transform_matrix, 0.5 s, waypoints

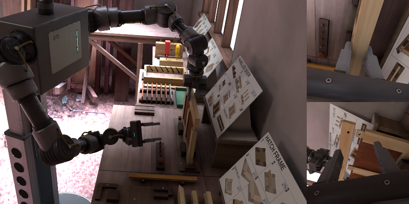R 533 73 220, 87 48 10, 30 -36 -88, 56. L 612 343 276, 0 0 -100, 94 35 0, 21. Base. Camera 878 -1045 1015, -28 83 -49, 93 36 7
right matrix: 0.383 0.301 0.873 0.533 -0.801 -0.363 0.477 0.073 0.461 -0.882 0.102 0.220; gripper: 0.056
left matrix: -0.352 0.936 0.000 0.612 0.936 0.352 0.002 0.343 0.002 0.001 -1.000 0.276; gripper: 0.021
base: 0.000 0.000 0.000

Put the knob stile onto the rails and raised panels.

right matrix: 0.384 0.300 0.873 0.533 -0.801 -0.362 0.477 0.073 0.460 -0.882 0.101 0.220
left matrix: -0.352 0.936 0.000 0.612 0.936 0.352 0.000 0.343 0.000 0.000 -1.000 0.273; gripper: 0.000
